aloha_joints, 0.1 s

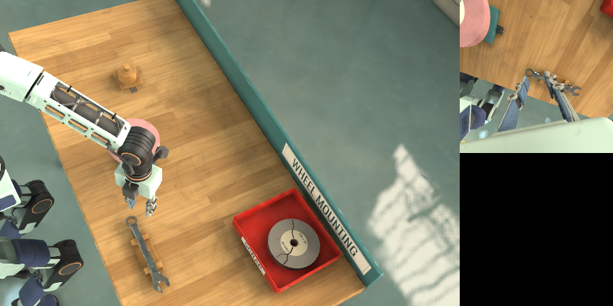R joints 40 18 -7 100 3 62 -82, 357 -338 129, 1 0 -100, 56 -83 1, 40. Torso joints 283. Camera 108 -882 1324, 38 40 -83, 84 -53 13
[0.703, 0.310, -0.122, 1.742, 0.045, 1.084, -1.439, 0.29, 0.283]

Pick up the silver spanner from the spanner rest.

[0.813, 0.370, -0.071, 1.720, 0.027, 1.044, -1.893, 0.29, 0.283]
